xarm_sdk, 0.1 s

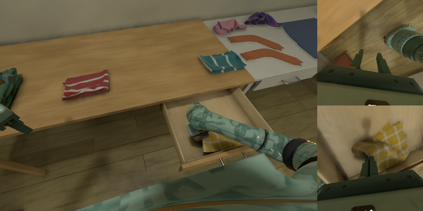R 317 -285 771, 0 -32 -95, -1 -95 32, 2. L 418 351 992, 0 1 -100, -71 -71 0, 39. Base. Head -15 56. Camera 124 -18 1394, 54 -14 -83, -26 -97 0
right.set_servo_cartesian([317.3, -284.5, 771.3, 161.1, 0.0, -0.5])
right.set_gripper_position(17)
left.set_servo_cartesian([418.5, 351.0, 992.2, -179.7, 0.2, -45.1])
left.set_gripper_position(302)
base.move(0.0, 0.0, 0.0)
head.move(-15.0, 56.0)

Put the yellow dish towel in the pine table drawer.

right.set_servo_cartesian([317.2, -259.7, 764.2, 165.5, -0.1, -0.5])
right.set_gripper_position(0)
left.set_servo_cartesian([418.5, 350.9, 992.2, -179.8, 0.2, -45.2])
